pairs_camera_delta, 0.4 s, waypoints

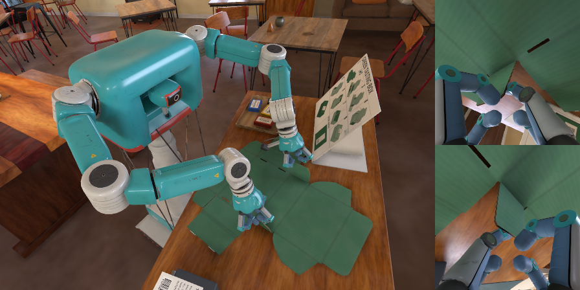R 112 221 714, 35 81 47, 72 9 -69, 6, tips 0 0 123, 19 0 91, 0 19 91, -20 0 91. L 276 65 866, 35 82 46, -71 -9 69, 6, tips 0 0 123, 20 0 91, 0 -19 91, -19 0 91. Base. Camera 719, -8 -74 -67

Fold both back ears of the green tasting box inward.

R: position x=+26 y=-12 z=+27 rotation rx=+2.9 ry=-1.8 rz=-5.0 grip=+1 thumb thumb_x=+0 thumb_y=+0 thumb_z=+0 index index_x=+0 index_y=+0 index_z=+0 middle middle_x=+0 middle_y=+0 middle_z=+0 ring ring_x=+0 ring_y=+0 ring_z=+0 | L: position x=-21 y=+30 z=-15 rotation rx=-2.6 ry=+1.7 rz=+5.1 grip=-1 thumb thumb_x=+0 thumb_y=-1 thumb_z=+0 index index_x=+0 index_y=+0 index_z=+0 middle middle_x=+0 middle_y=+0 middle_z=+0 ring ring_x=+0 ring_y=+0 ring_z=+0 | base forward=+0 left=+0 turn_left=+0.0
